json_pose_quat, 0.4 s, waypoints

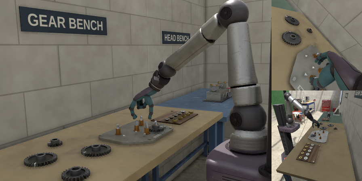R 516 -22 957, 0 0 -100, 94 34 0, 53, tips 15 13 124, 23 81 125, 7 81 125, -10 40 66, -21 39 60. Base. Camera -191 924 1241, 61 -78 -14, -79 -61 -3
{"arm": {"position": [0.516, -0.022, 0.957], "rotation": [0.000, 0.576, 0.817, 0.000], "gripper": 0.053, "thumb": [0.015, 0.013, 0.124], "index": [0.023, 0.081, 0.125], "middle": [0.007, 0.081, 0.125], "ring": [-0.010, 0.040, 0.066], "little": [-0.021, 0.039, 0.060]}, "base": [0.000, 0.000, 0.000]}

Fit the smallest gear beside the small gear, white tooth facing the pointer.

{"arm": {"position": [0.640, 0.095, 0.939], "rotation": [0.000, 0.579, 0.815, 0.002], "gripper": 0.055, "thumb": [0.015, 0.012, 0.124], "index": [0.023, 0.082, 0.125], "middle": [0.007, 0.082, 0.125]}}
